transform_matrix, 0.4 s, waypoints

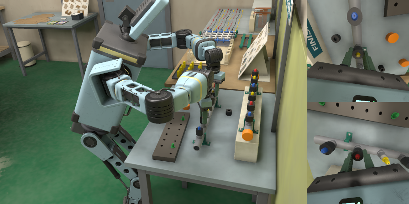R 440 -273 107, 1 0 -100, -12 99 0, 30. L 519 -30 107, 0 0 -100, -81 58 0, 30. Base. Camera 295 -1405 855, -6 87 -49, 100 2 -8
right matrix: -0.993 -0.119 0.005 0.440 -0.119 0.993 0.000 -0.273 -0.005 -0.001 -1.000 0.107; gripper: 0.030
left matrix: -0.583 -0.812 0.002 0.519 -0.812 0.583 -0.001 -0.030 0.000 -0.003 -1.000 0.107; gripper: 0.030
base: 0.000 0.000 0.000

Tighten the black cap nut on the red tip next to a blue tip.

right matrix: -0.695 0.719 0.005 0.438 0.719 0.695 -0.005 -0.275 -0.007 0.000 -1.000 0.107; gripper: 0.022
left matrix: -1.000 0.005 0.004 0.518 0.005 1.000 -0.003 -0.031 -0.004 -0.003 -1.000 0.105; gripper: 0.020
